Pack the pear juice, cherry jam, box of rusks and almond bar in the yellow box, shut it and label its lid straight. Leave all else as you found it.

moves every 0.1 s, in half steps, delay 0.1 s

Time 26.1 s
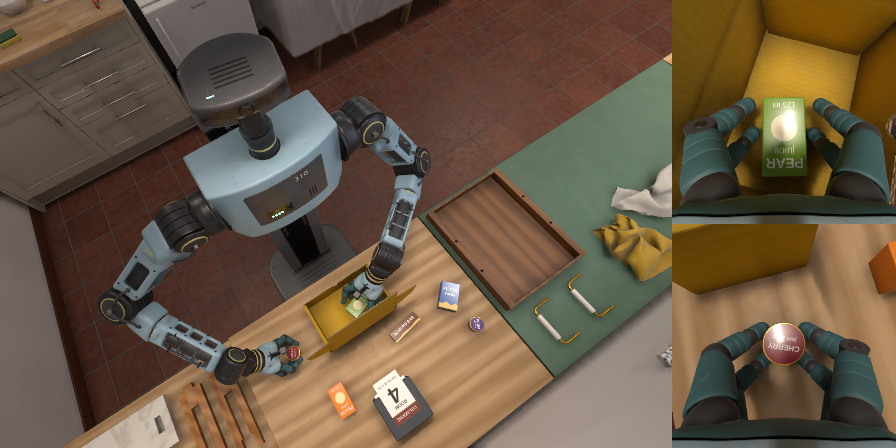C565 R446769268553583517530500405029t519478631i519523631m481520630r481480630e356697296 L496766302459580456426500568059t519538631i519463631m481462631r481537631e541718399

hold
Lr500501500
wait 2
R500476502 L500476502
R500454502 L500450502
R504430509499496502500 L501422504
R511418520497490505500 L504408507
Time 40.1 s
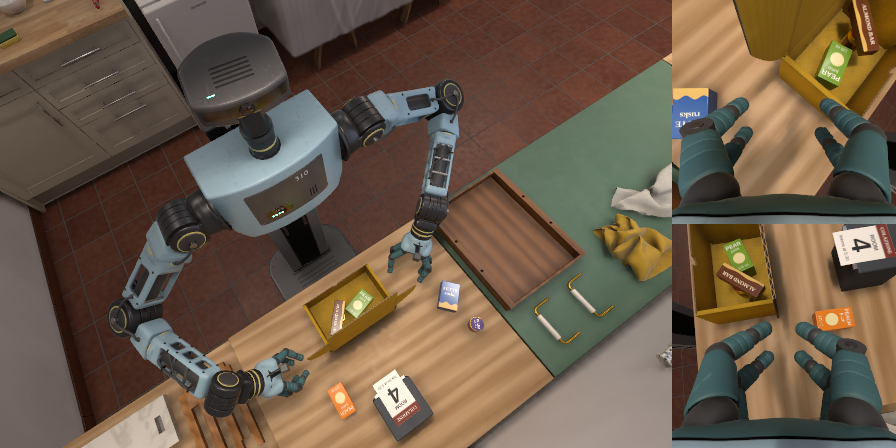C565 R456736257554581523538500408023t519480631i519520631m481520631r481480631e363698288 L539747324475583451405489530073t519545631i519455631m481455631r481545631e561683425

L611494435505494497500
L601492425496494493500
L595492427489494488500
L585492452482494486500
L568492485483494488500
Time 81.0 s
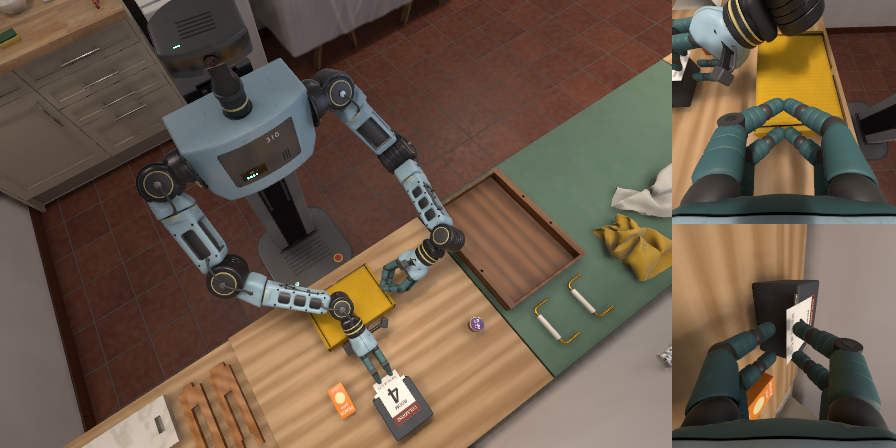C565 R512756253547547425525412460013t519485631i519515631m481515631r481485630e417704313 L519741312433564463452500588000t518506631i519493631m481494630r481507630e529712404

Rt500505500i500496500m500496500r500504500
Rt500505500i500496500m500496500
R498500500t500505500i500496500m500496500r500504500
Rt500505500i500496500m500496500r500504501
Rt500504500i500496500m500496500
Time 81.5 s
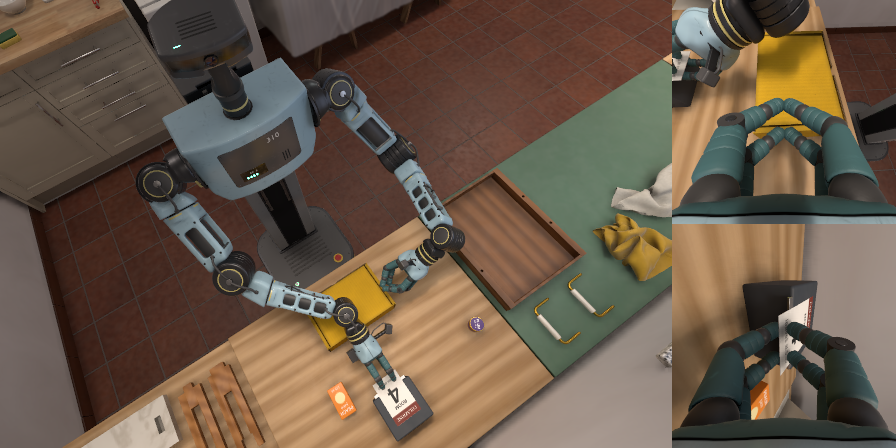C565 R514756250547547425525412460001t518492631i519510631m481510631r481489631e419703314 L519741312433564463452500588000t518506631i519493631m481494630r481507630e529712404

R498498500i500501500m500495500r500504500
Rt500502500m500501500r500505500 Lt500498499
Rt500505498i500494498m500496498r500504498 Li500503498
Ri500492497m500495497r500504498
Rm500493497
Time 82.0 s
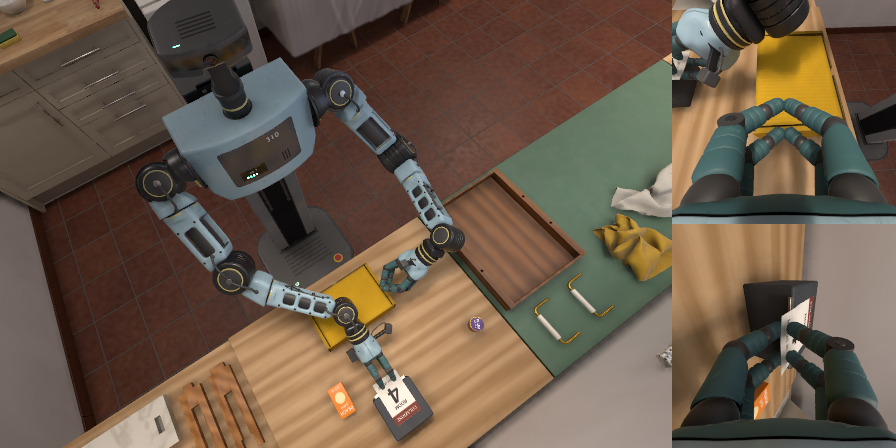C565 R514756251547547425525412461000t518494632i519510631m481509631r481493631e420703314 L519741312433564463452500588000t518506631i519493630m481494630r481507630e529712404

Ri500494498m500494498
Rm500495498
R495490503498500499500
R492474510492500494500
R487456516485500491500
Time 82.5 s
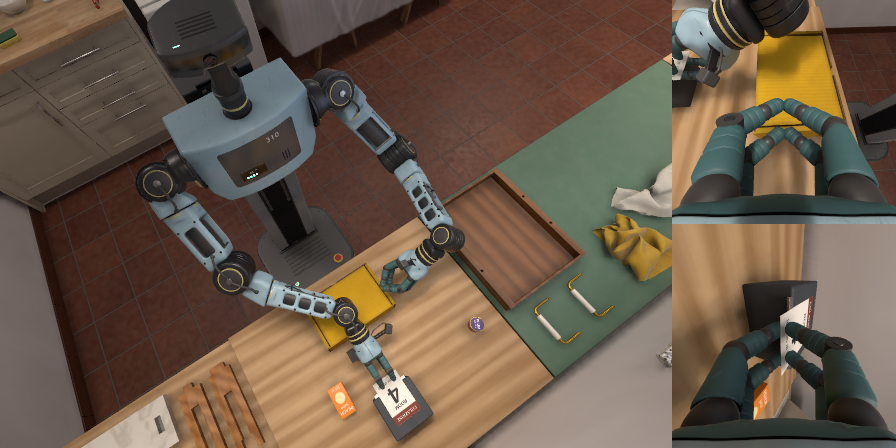C565 R514755250547546425525411461000t519494631i519508631m481508631r481493631e418703313 L519741312433564463452500588000t518506630i519493630m481494630r481507630e529712404

R483444523481500488500
R482436525479500489500e461506483
R481434530479498491500e460502481
R474440546482498494500e454504483
R462450571487496497500e443514487
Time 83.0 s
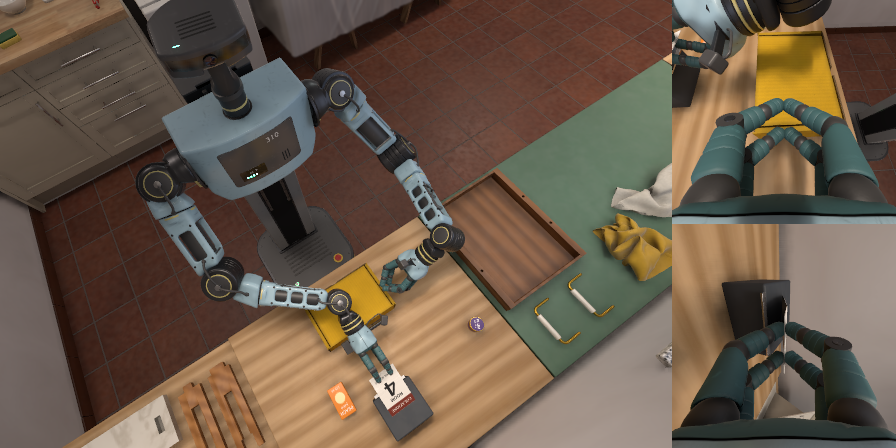C565 R511743255550532420519405473000t518495631i519508631m481507630r481494630e409705309 L519741312433564463452500588000t518506630i519493630m481494630r481507630e529712404

R450464597e439520495
R442474614496498501500e441524503
R439484618e449526511
R440490620502500501500e455526518
R440494620504502501500e462526522
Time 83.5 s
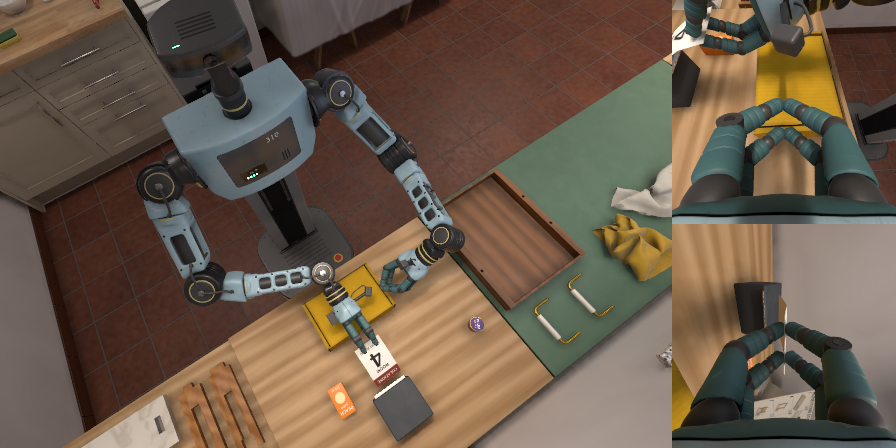C565 R500737277552529420519404478000t518495631i519508631m481507630r481494630e396710310 L519741312433564463452500588000t518506630i519493630m481494630r481507630e529712404

R440498622506502500500e469528526
R442502620506504500500e474528529 L488496493
R444504615508504500500e481528532 L470490481
R451504601508504500500 L447482460
R460504578506502500500 L421476441
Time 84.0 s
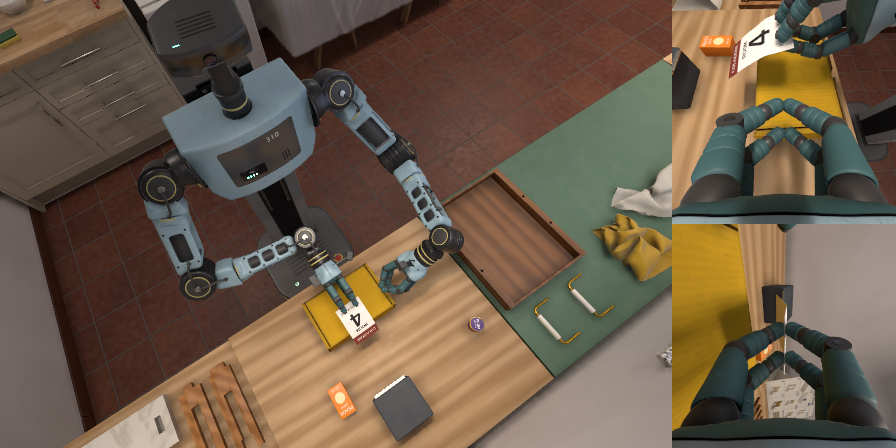C565 R488737302551534421519406472000t518495631i519508631m481507630r481494630e390716316 L517740310433564463452500588000t518506630i519493630m481494630r481507630e528712402

R474504552 L405470427
R486502528 L400470424
L411472432
R497500505 L429476446
L452484465
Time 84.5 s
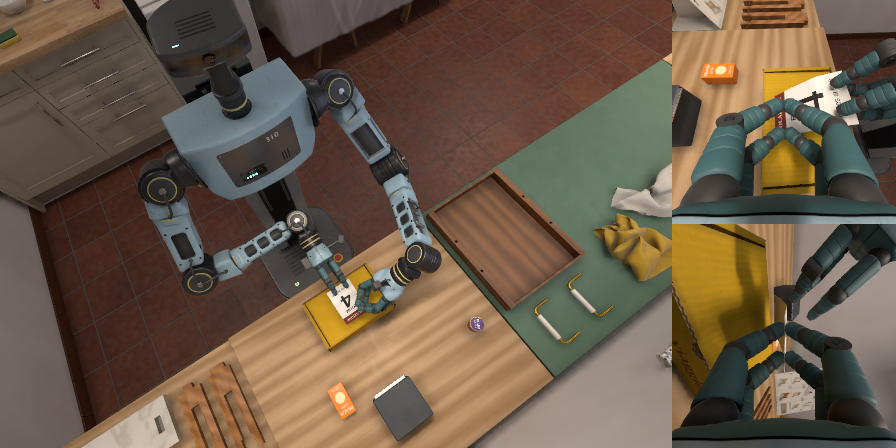C565 R484738311550536421519407470000t518495631i519508631m481507630r481494630e389718318 L498735295433564464452500588000t518506630i519493630m481494630r481507630e522711389

L475490484
hold
L496498501
hold
hold
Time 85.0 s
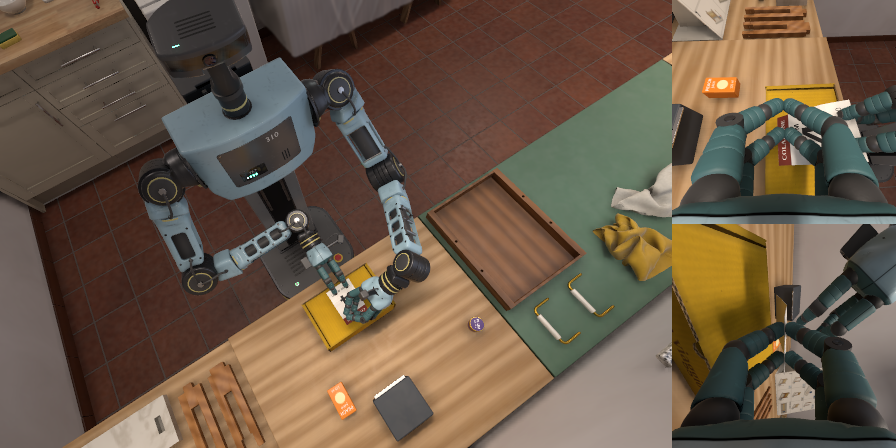C565 R484738311550536421519407470000t518495631i519508631m481507630r481494630e389718318 L494733292433564463452500588000t518506630i519493630m481494630r481507630e520710387

hold
R498512500 L499514502
R498524500 L497528505
R499532502i500494498r500501500 L496540507
R499532502 L496542507
R499530502 L496544507
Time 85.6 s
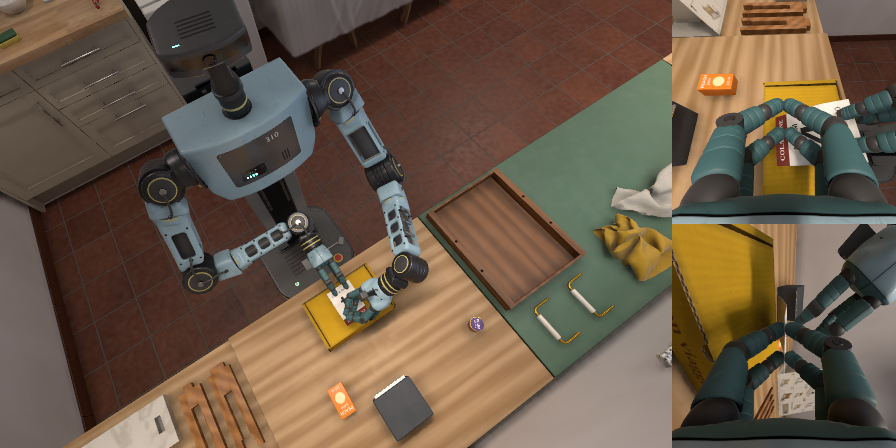C565 R484742311550535421519406470000t518495631i519508631m481507630r481493631e388718319 L493739293433564463452500588000t518506630i519493630m481494630r481507630e519712388

R499530502502500500500 L495542505
R498528500e504502501 L497540505
R498526500 L497534505
R500518500 L499530504
L499524502
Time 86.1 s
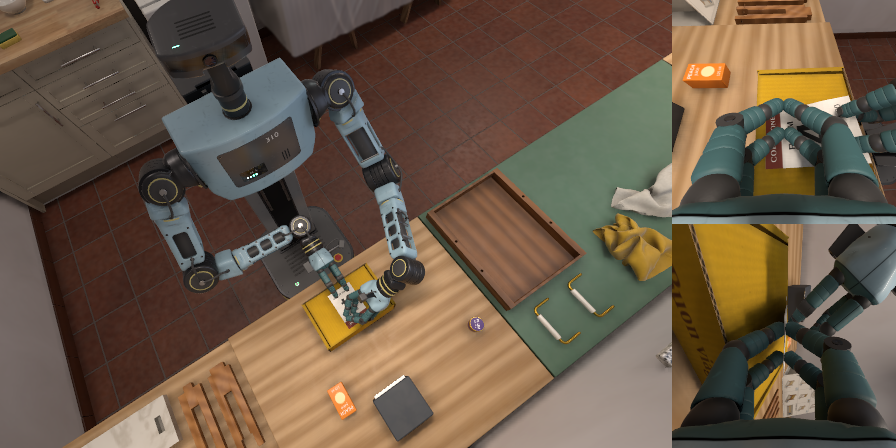C565 R484748311550536421519407470000t518495631i519508631m481507630r481493631e389719320 L493748293433564463452500588000t518506630i519493630m481494630r481507630e518714389

L499520502
Rt500502499i500496498m500498500r500502499 L499518502
R497498503t500501500i500499500m500499500r500501500
R497496503t500499500i500501500m500501500r500499500
R497496503t500497500i500503500m500503500r500497500 Li500504499
